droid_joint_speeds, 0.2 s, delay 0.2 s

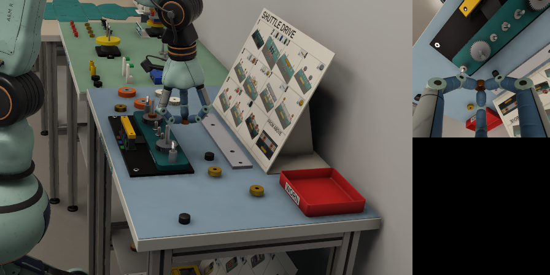R joints 32 -7 115 14 58 -55, 326 -165 107, 12 4 -99, 95 29 12, 15, tips 0 -17 133, 13 7 132, -13 8 133. Torso joints 147. Base. Camera -41 -1401 639, 29 87 -40, 95 -29 8

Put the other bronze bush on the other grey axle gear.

[-0.06, -0.08, 0.18, 0.01, -0.11, 0.00, 1.00, 0.000, 0.000, 0.000, 0.000, 0.000, 0.000, 0.000, 0.000, 0.000, 0.000, 0.000, 0.000, 0.00]
